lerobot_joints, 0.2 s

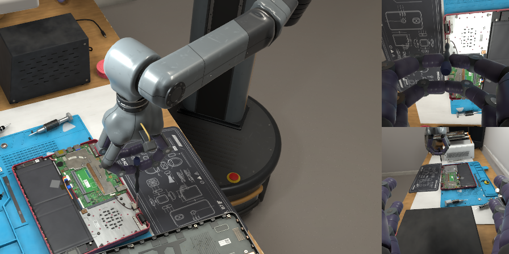R joints -19 29 44 113 -75 83 -146, 501 -374 261, 61 73 -29, 75 -66 -9, 151, tips 22 -87 176, 22 87 176, -22 87 176, -22 -87 176. L joints 85 3 -74 27 -105 95 -24, 787 23 146, -4 1 -100, 67 -74 -3, 4, tips 22 12 156, 22 -11 156, -22 -6 154, -22 7 154. Torso joints 558. Camera 1526 309 1039, -70 -17 -70, -31 95 9
{"right_j1.pos": -18.7, "right_j2.pos": 29.1, "right_j3.pos": 44.3, "right_j4.pos": 113.4, "right_j5.pos": -74.8, "right_j6.pos": 82.9, "right_j7.pos": -146.3, "right_grip.pos": 100, "right_thumb_x.pos": 22.1, "right_thumb_y.pos": -87.4, "right_thumb_z.pos": 176.0, "right_index_x.pos": 22.1, "right_index_y.pos": 87.2, "right_index_z.pos": 176.1, "right_middle_x.pos": -22.1, "right_middle_y.pos": 87.2, "right_middle_z.pos": 176.1, "right_ring_x.pos": -22.1, "right_ring_y.pos": -87.2, "right_ring_z.pos": 176.1, "left_j1.pos": 85.4, "left_j2.pos": 2.9, "left_j3.pos": -74.5, "left_j4.pos": 27.2, "left_j5.pos": -105.5, "left_j6.pos": 95.0, "left_j7.pos": -24.4, "left_grip.pos": 3, "left_thumb_x.pos": 22.3, "left_thumb_y.pos": 12.4, "left_thumb_z.pos": 155.9, "left_index_x.pos": 22.1, "left_index_y.pos": -10.7, "left_index_z.pos": 155.6, "left_middle_x.pos": -22.1, "left_middle_y.pos": -6.5, "left_middle_z.pos": 153.6, "left_ring_x.pos": -22.1, "left_ring_y.pos": 6.6, "left_ring_z.pos": 154.0, "t1.pos": 558.1}

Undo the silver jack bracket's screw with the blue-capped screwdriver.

{"right_j1.pos": -18.7, "right_j2.pos": 29.1, "right_j3.pos": 44.3, "right_j4.pos": 113.5, "right_j5.pos": -74.9, "right_j6.pos": 82.9, "right_j7.pos": -146.2, "right_grip.pos": 100, "right_thumb_x.pos": 22.1, "right_thumb_y.pos": -87.4, "right_thumb_z.pos": 176.0, "right_index_x.pos": 22.1, "right_index_y.pos": 87.2, "right_index_z.pos": 176.1, "right_middle_x.pos": -22.1, "right_middle_y.pos": 87.2, "right_middle_z.pos": 176.1, "right_ring_x.pos": -22.1, "right_ring_y.pos": -87.2, "right_ring_z.pos": 176.1, "left_j1.pos": 86.1, "left_j2.pos": 2.7, "left_j3.pos": -76.4, "left_j4.pos": 27.3, "left_j5.pos": -105.8, "left_j6.pos": 96.5, "left_j7.pos": -48.0, "left_grip.pos": 0, "left_thumb_x.pos": 22.8, "left_thumb_y.pos": -0.8, "left_thumb_z.pos": 147.8, "left_index_x.pos": 21.1, "left_index_y.pos": 12.3, "left_index_z.pos": 139.6, "left_middle_x.pos": -22.1, "left_middle_y.pos": 10.6, "left_middle_z.pos": 142.2, "left_ring_x.pos": -22.1, "left_ring_y.pos": -10.6, "left_ring_z.pos": 142.3, "t1.pos": 558.1}
